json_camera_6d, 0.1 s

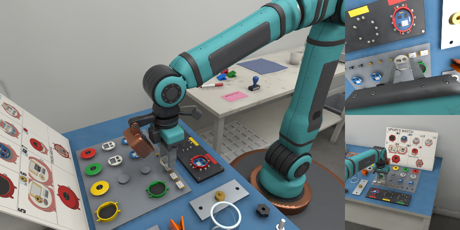R -14 122 635, 3 85 53, 48 45 -75, 39. Camera 1302, -3 -85 -53
{"arm": {"position": [-0.014, 0.122, 0.635], "rotation": [0.878, -0.273, 0.394, 0.479, 0.455, -0.751], "gripper": 0.039}}

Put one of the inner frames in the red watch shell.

{"arm": {"position": [0.052, 0.112, 0.649], "rotation": [0.878, -0.274, 0.393, 0.479, 0.453, -0.752], "gripper": 0.036}}
